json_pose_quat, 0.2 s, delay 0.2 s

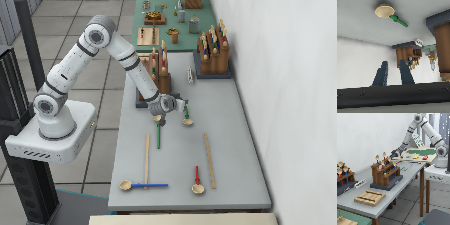R 575 234 998, 29 85 -43, -95 32 0, 23. Base. Camera 819 -1118 1969, -18 78 -60, 97 22 0
{"arm": {"position": [0.575, 0.234, 0.998], "rotation": [0.433, -0.494, 0.688, 0.310], "gripper": 0.023}, "base": [0.000, 0.000, 0.000]}

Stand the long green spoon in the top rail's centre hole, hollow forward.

{"arm": {"position": [0.550, 0.241, 0.985], "rotation": [0.329, -0.569, 0.705, 0.266], "gripper": 0.030}, "base": [-0.003, 0.000, 0.005]}
